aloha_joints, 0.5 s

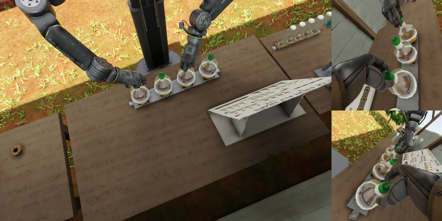R joints 85 56 -109 87 127 -50 -75, 503 -235 154, 0 -1 -100, 7 100 -1, 52, tips 12 6 104, 20 72 105, 5 72 105, -8 33 55, -18 32 50. L joints 89 30 -115 103 54 -36 47, 500 15 152, -1 2 -100, -68 74 2, 19, tips 14 -24 104, 20 -55 105, 4 -55 105, -8 -34 52, -17 -33 47. Torso joints 814. Base. Camera 957 -201 841, -38 6 -92, 35 93 -8
[1.557, 0.516, -2.013, 1.806, 0.949, -0.633, 0.818, 0.24, 0.014, -0.024, 0.104, 0.020, -0.055, 0.105, 0.004, -0.055, 0.105, -0.008, -0.034, 0.052, -0.017, -0.033, 0.047, 1.481, 0.974, -1.895, 1.519, 2.214, -0.878, -1.307, 0.65, 0.012, 0.006, 0.104, 0.020, 0.072, 0.105, 0.005, 0.072, 0.105, -0.008, 0.033, 0.055, -0.018, 0.032, 0.050, 0.814, 0.000, 0.000, 0.000]

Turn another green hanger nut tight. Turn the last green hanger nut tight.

[1.453, 0.477, -1.856, 1.466, 2.034, -0.755, -0.942, 0.05, 0.015, -0.047, 0.095, 0.019, -0.044, 0.101, 0.005, -0.043, 0.100, -0.008, -0.034, 0.049, -0.017, -0.033, 0.045, 1.473, 0.975, -1.884, 1.518, 2.207, -0.882, -1.304, 0.65, 0.012, 0.007, 0.104, 0.020, 0.072, 0.105, 0.005, 0.072, 0.105, -0.008, 0.033, 0.055, -0.018, 0.032, 0.049, 0.814, 0.000, 0.000, 0.000]
